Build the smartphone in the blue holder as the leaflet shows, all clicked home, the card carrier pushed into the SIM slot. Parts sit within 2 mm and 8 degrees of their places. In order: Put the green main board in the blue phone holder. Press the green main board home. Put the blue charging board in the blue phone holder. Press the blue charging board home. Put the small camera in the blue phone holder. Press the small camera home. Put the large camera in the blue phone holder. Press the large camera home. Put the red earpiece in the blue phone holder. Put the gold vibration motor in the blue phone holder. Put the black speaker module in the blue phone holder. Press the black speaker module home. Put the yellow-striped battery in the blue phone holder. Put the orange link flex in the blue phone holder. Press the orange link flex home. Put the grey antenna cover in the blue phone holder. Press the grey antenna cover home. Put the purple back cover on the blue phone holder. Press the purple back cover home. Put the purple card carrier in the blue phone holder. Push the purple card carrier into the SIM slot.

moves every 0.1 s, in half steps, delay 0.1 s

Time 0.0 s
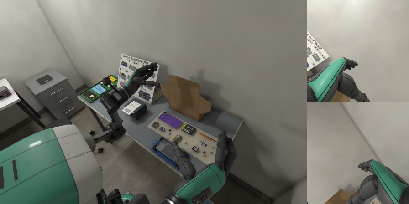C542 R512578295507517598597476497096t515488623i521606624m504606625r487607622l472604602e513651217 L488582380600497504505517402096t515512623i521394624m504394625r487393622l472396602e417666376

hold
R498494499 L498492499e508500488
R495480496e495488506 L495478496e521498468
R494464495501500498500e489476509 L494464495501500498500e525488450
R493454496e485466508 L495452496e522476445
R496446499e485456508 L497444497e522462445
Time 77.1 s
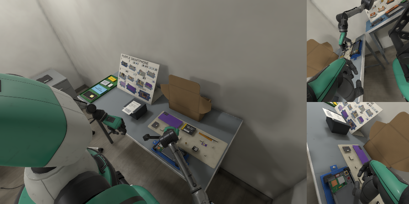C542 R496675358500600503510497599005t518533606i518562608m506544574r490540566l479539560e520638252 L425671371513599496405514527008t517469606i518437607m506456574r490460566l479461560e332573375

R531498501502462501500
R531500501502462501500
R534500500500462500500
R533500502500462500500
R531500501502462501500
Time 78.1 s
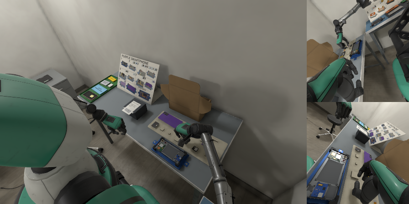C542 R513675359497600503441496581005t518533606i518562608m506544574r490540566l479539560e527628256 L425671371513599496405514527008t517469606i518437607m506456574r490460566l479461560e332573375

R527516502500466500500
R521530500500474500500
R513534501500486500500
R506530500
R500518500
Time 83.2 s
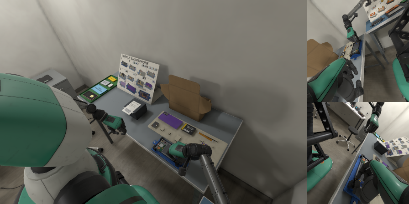C542 R501680333497600502424496565000t518536606i519555608m506545563r490543556l478541551e527626236 L425671371513599496405514527008t517469606i518437607m506456574r490460566l479461560e332573375

R500500500
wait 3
R500502500
R500504500
R500506500
hold
R500502500
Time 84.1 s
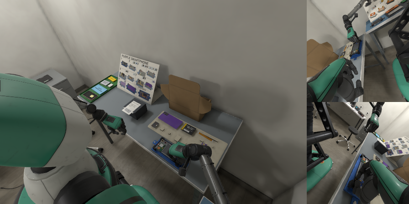C542 R501681333497600502424496565000t518536606i519555608m506545563r490543556l478541551e526626236 L425671371513599496405514527008t517469606i518437607m506456574r490460566l479461560e332573375

hold
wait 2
Rt500503499i500497499
Rt500499500i500499500
Ri500501500
Rt500498500i500502500
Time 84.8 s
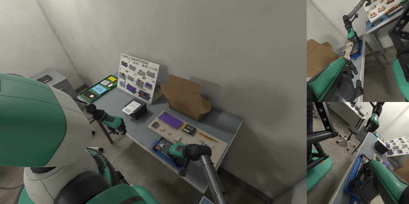C542 R501681333497600502424496565000t518536606i519555608m506545563r490543556l478541551e526627236 L425671371513599496405514527008t517469606i518437607m506456574r490460566l479461560e332573375

Rt500497500i500505500m500500501r500499501l500500501
Rt500498500i499505500m500499505r500498503
Rm500498507r500499503l501498505
Rm500499507r500499506l500499504
Rm500500505r500499505l500499502
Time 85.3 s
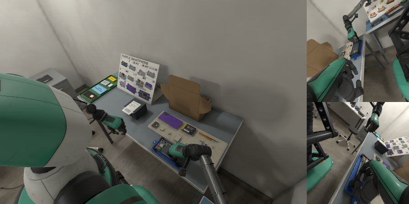C542 R501681333497600502424496565004t518533606i518561608m506544568r490542559l478541553e526627236 L425671371513599496405514527008t517469606i518437607m506456574r490460566l479461560e332573375

Rm500500502r500500503l500500502
Rm500500502r500500502
Rm500500502r500500502
Rl500500502
hold
R501496498r500499501l501500501
R501494498l501500501
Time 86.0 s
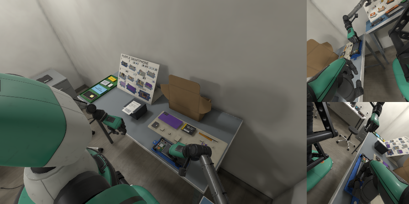C542 R501681333497600502424496565005t518533606i518561608m506543574r490541565l478540558e526626236 L425671371513599496405514527008t517469606i518437607m506456574r490460566l479461560e332573375

R500490500
R500492500l500499501
Rt500501500
R500498500
hold
hold
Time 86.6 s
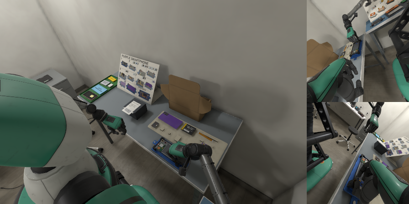C542 R501680333497600502424496565004t518534606i518561608m506543574r490540566l478539560e527626235 L425671371513599496405514527008t517469606i518437607m506456574r490460566l479461560e332573375

R507482504t499494500i499505499
R518466510500502500500t499490501i499509499
R540474524500504500500t499491501
R559492536498506499500t499495500
R574498543498506499500
R580500545498506499500
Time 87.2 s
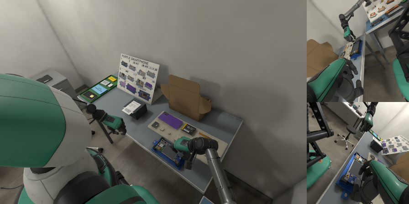C542 R511675338497600501426497568018t517524607i517570607m506543574r490540566l478539560e528625242 L425671371513599496405514527008t517469606i518437607m506456574r490460566l479461560e332573375

R575500544498506499500
R567502539t501500500
R546518527500504497500
R525534514
R512534505
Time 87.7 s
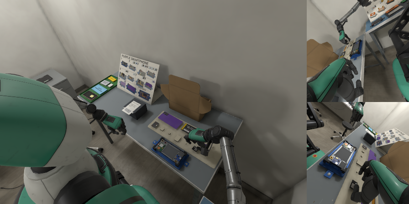C542 R528677348498600501429498571018t517524606i517570607m506543574r490540566l478539560e528627253 L425671371513599496405514527008t517469606i518437607m506456574r490460566l479461560e332573375

R502524501
R498514499
hold
hold
hold
